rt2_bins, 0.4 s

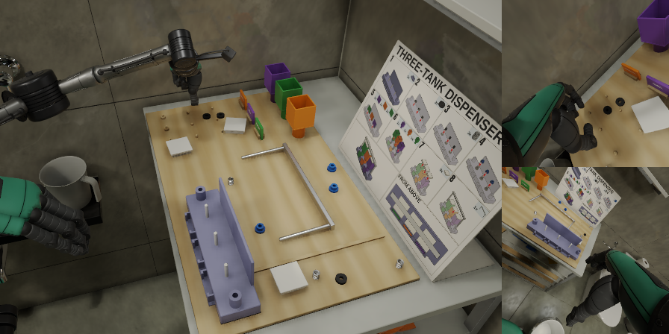R 367 -110 281, 0 0 -100, 100 0 0, 96, tips 15 -12 123, 21 106 124, 4 106 125, -13 107 122, -28 104 102. L 675 441 89, -1 0 -100, -20 -98 0, 19, tips 17 -23 106, 17 -70 107, 6 -44 75, -10 -40 66, -21 -39 60. Base. Camera 531 -517 729, 22 70 -68, 96 -29 0

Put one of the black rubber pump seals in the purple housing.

0 128 128 128 128 128 128 0 128 128 128 128 128 128 128 128 128 128 128 128 128 128 128 142 140 88 129 129 163 205 128 128 128 128 128 128 128 128 128 128 128 128 128 128 128 128 128 128
